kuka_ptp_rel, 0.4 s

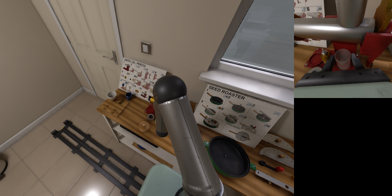R joints -52 49 -7 132 -150 58 5, 467 294 881, 84 22 -50, 26 -97 1, 53. Torso joints 580. Base. Head 29 49. Camera 0 188 1588, 57 32 -75, 49 -87 0

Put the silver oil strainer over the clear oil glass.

PTP_REL {A1 -3.56, A2 -4.36, A3 1.97, A4 5.15, A5 5.26, A6 0.36, A7 -1.48}
GRIP(66.4)
